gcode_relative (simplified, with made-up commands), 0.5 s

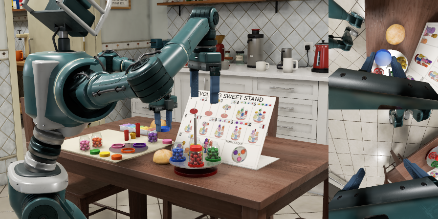R 339 -362 370, -1 0 -100, 0 100 0, 110. L 427 174 165, 0 0 -100, 93 36 0, 45. Base. Camera -233 -1522 575, 36 92 -18, 93 -37 -2

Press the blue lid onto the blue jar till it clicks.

T2 G91 G1 X29.0 Y-50.8 Z-4.4 A0.0 B0.0 C0.0 S34.3
